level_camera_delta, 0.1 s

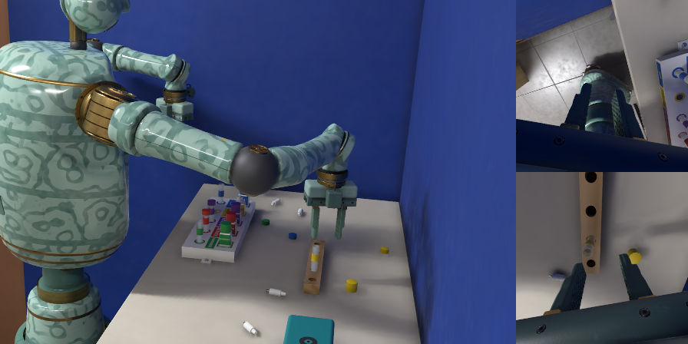R 187 610 1441, -1 100 0, 99 1 13, 44. L -218 555 1944, 0 100 0, 77 1 -64, 28. Base. Camera 731, 2 31 95, 100 -5 0

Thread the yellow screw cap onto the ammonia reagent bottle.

R541531474500488500500 L500500500 B500500500
